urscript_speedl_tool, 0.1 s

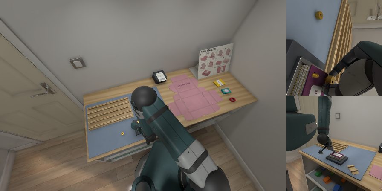R -44 883 307, 12 77 63, -98 0 19, 7, tips 15 31 124, 15 63 125, 7 43 74. Base. Head 26 57. Camera 955, 0 84 54, 100 0 0

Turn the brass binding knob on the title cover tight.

speedl(in_tool([-0.008, 0.002, 0.001, 0.55, 1.25, 0.98]), a=5)
rq_move(255)
set_thumb([-0.001, -0.026, 0.017])
set_index([0.000, 0.021, 0.017])
set_middle([0.000, 0.000, 0.000])
set_base([0.000, 0.000, 0.00])
set_head([0.00, 0.00])
